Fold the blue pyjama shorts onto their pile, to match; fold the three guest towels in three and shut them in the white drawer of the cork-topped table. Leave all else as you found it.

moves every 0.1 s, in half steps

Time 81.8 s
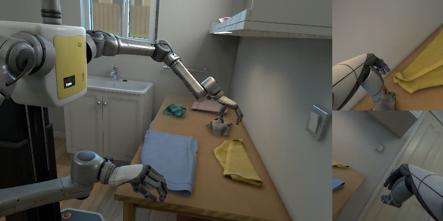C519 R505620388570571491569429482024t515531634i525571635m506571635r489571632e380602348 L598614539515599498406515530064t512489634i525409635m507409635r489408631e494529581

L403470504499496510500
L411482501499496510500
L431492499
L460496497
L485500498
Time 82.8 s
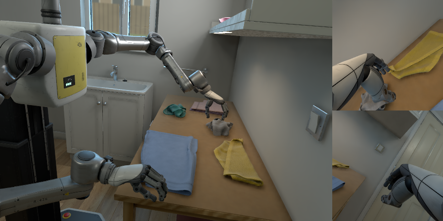C519 R505620388570571491569430482024t515531634i525571635m506571635r489571632e380602348 L579610540508600498404509527064t512489634i525409635m507409635r489408631e485523592

R500496504499496503500t499496500i500504500m500504500r500504500 L489498497t501496500i500504500m500504500r500504500
R507492512498492504500t499493500i500507500m500507500r500508500 L478498495t500495500i500503500m500501500
R516484525495484508500t498490500i500510500m500510500r500510500 L460498489501498502500t501483499i500509500m500505500
R522480538496478512500 L445500487t500499500i500501500m500502500e482498516
R524478546495474515500i500503500 L436500484e476496522
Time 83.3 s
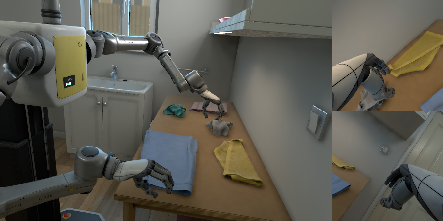C519 R508618394567574496574433491043t514521634i525581635m506581635r489581632e387600344 L573610538508600499404508526047t514478634i525416635m507413635r489412631e481522595

R525480548493472516500 L433502483501500502500
R525482548493470516500 L434500482499498503500
R525486551495472515500 L436504481
R526486552495472515500e586458472 L438502480499498503500
R527486554493472516500e593454475 L435504479
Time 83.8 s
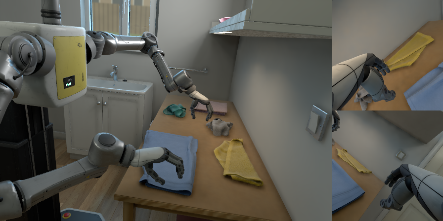C519 R515615407556583507582444514045t513520634i525581635m506582635r489582632e406592336 L556611534507600499403507525055t513485634i525413635m507413635r489412631e475523600

R527488554493472516500e593452479 L437504478
R525490555495472515500 L437506478500500504500
R526490557495472515500 L438504477500498504500
R527492558495472515500 L438504477
R527492558493472516500 L438506477e495506503
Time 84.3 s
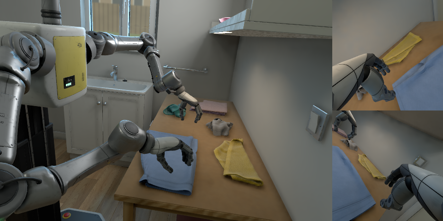C519 R522613422542590514582456537045t513520634i525581635m506582635r489582632e429581333 L541612528505600500403505524055t513485634i525413635m507413635r489412631e472525603

R528494560493472516500 L440506476501500502500
R528494560495472515500 L440506476499498503500
R528496563496472517500 L440508476500498504500
R528494563495472515500 L442508475
R527494566492472514500e595432535 L441508473
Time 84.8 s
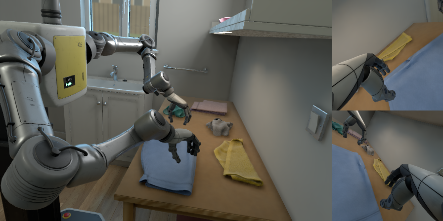C519 R529613438525595517575470559045t513520634i525581635m506582635r489582632e452568338 L526614522503600500403503523055t513485634i525413635m507413635r489412631e471527604

R527498566493472511500 L443510472
R526502568492470510500 L443514472e511526491
R526512568491470508500 L441518471e512530490
R526518571490470506500 L443522470e515536486
R525524574492470505500 L442528468
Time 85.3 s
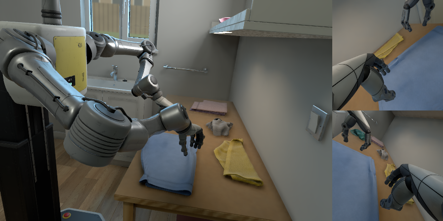C519 R536616456512598514559482579045t513520634i525581635m506582635r489582632e474553352 L511619515503600500403503523055t513485634i525413635m507413635r489412631e472535602

R525530574492470505500 L445530468
R526534576489470505500 L444534467
R526538578489470505500 L445536466
R524540579490472506500 L447538465
R527542577490474504500e550452648 L447538465e515562467
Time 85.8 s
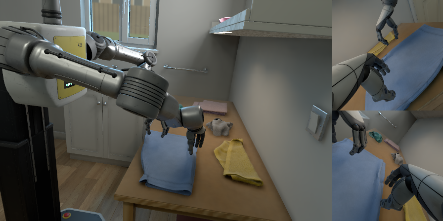C519 R543626475504600507536492593045t513520634i525581635m506582635r489582632e492538381 L498628507503600500403503523055t513485634i525413635m507413635r489412631e475551597

R525536570492476503500e527502622 L454534468e513554468
R516530556493480504500 L462528474e509544473
R505518535495486503500 L477518482
R499508513 L486508490
hold
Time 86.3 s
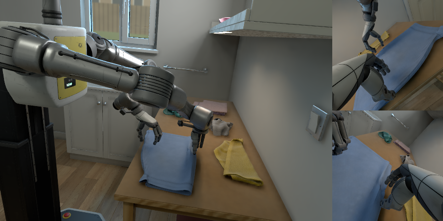C519 R547633488500600502522498597045t513520634i525581635m506582635r489582632e495542400 L490634502503600500403503523055t513485634i525413635m507413635r489412631e477561591

hold
L500496500500498500500
hold
L499498498
hold
hold
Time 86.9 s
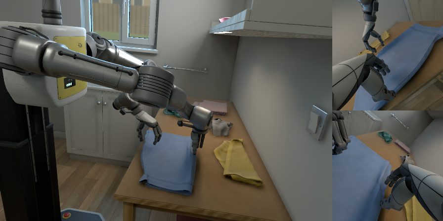C519 R547633488501600502522498597045t513520634i525581635m506582635r489582632e495541400 L490634502503600500402503522055t513485634i525413635m507413635r489412631e477561591

R493496497 L496500498
hold
hold
hold
R496502498 L499502498
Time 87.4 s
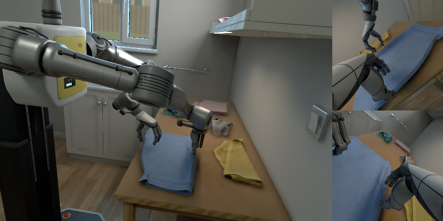C519 R547633487501600502522498597045t513520634i525581635m506582635r489582632e495541400 L490634501503600500402503522055t513485634i525413635m507413635r489412631e477561591

R496510498 L499508498
R497522499 L498516497
R497530499 L498524497
R496534500 L497524499500502500500
R497534499 L497522499
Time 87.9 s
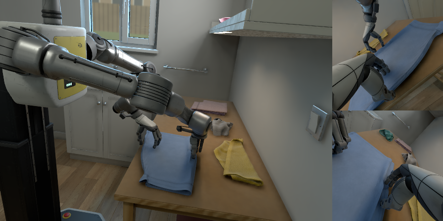C519 R547640488501600502522498597045t513520634i525581635m506582635r489582632e494546401 L490640501503600500403503523055t513485634i525413635m507413635r489412631e476564591

R496532498503500501500 L497520499
R496528498 L499520498498500501500
L499516498
R496516498500500500500t500501500m500499500
R496510498t500501500 L500508500
